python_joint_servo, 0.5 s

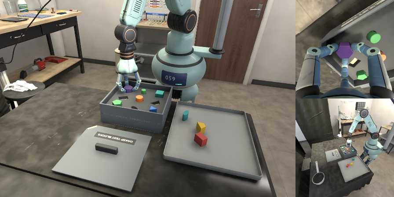R joints 27 25 127 13 22 -72, 319 -174 843, 0 2 -100, 84 54 1, 37, tips 0 -28 146, 24 13 147, -22 12 147. Torso joints 265. Base. Camera 1091 143 1280, -83 -23 -51, -29 96 3
arm.servo_j([0.476, 0.438, 2.213, 0.227, 0.376, -1.251])
arm.gripper.move(0.037)
arm.move_thumb(0.000, -0.028, 0.146)
arm.move_index(0.024, 0.013, 0.147)
arm.move_middle(-0.022, 0.012, 0.147)
torso.move(0.265)
base.move(0.000, 0.000, 0.000)

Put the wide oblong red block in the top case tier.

arm.servo_j([0.469, 0.360, 2.214, 0.189, 0.448, -1.191])
arm.gripper.move(0.047)
arm.move_thumb(0.000, -0.031, 0.146)
arm.move_index(0.027, 0.015, 0.147)
arm.move_middle(-0.028, 0.016, 0.147)
